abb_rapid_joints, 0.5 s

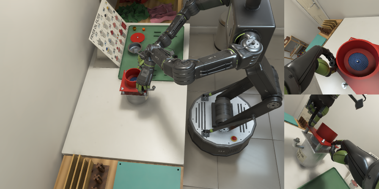R joints 54 23 -81 84 -3 -18 65, 570 66 875, 41 41 -81, 58 57 58, 0, tips 33 78 94, 29 110 122, 6 40 64, -10 38 58, -22 38 55. L joints 97 31 -115 92 66 -91 131, 536 237 926, 0 0 -100, -40 -92 0, 25, tips 17 -28 124, 23 -67 125, 6 -69 125, -9 -40 63, -21 -39 57. Torso joints 446. Base. Camera 331 1073 2087, 15 -56 -82, -99 -12 -9
T_ROB_R: MoveAbsJ [54.0,23.5,-81.2,84.4,-3.4,-17.7,65.2], vmax, fine, tool0;
T_ROB_R: g_MoveTo 0.0;
T_ROB_R: Set_thumb [33.1,77.9,94.1];
T_ROB_R: Set_index [28.9,110.1,121.9];
T_ROB_R: Set_middle [5.5,40.4,64.3];
T_ROB_R: Set_ring [-10.0,37.5,58.5];
T_ROB_R: Set_little [-22.3,37.9,54.6];
T_ROB_L: MoveAbsJ [97.0,31.3,-115.5,92.4,65.6,-91.3,130.6], vmax, fine, tool0;
T_ROB_L: g_MoveTo 24.6;
T_ROB_L: Set_thumb [17.4,-28.5,123.8];
T_ROB_L: Set_index [23.2,-67.2,125.0];
T_ROB_L: Set_middle [6.4,-68.9,124.8];
T_ROB_L: Set_ring [-9.4,-40.3,63.1];
T_ROB_L: Set_little [-21.1,-39.2,57.1];
Set_torso [446.1];
Set_base [0.0,0.0,0.0];

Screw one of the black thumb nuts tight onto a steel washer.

T_ROB_R: MoveAbsJ [54.5,23.5,-82.1,84.4,-2.6,-18.5,65.1], vmax, fine, tool0;
T_ROB_R: Set_thumb [33.7,77.7,94.2];
T_ROB_R: Set_index [27.3,100.3,124.1];
T_ROB_R: Set_middle [5.5,39.7,64.5];
T_ROB_R: Set_ring [-10.0,37.5,59.1];
T_ROB_R: Set_little [-22.1,37.9,54.5];
T_ROB_L: MoveAbsJ [95.7,30.2,-113.7,90.1,67.4,-94.5,133.7], vmax, fine, tool0;
T_ROB_L: g_MoveTo 6.0;
T_ROB_L: Set_thumb [17.1,-47.9,118.2];
T_ROB_L: Set_index [22.7,-57.4,122.4];
T_ROB_L: Set_middle [5.6,-58.5,121.4];
T_ROB_L: Set_ring [-10.3,-40.2,62.7];
T_ROB_L: Set_little [-21.4,-39.2,57.2];
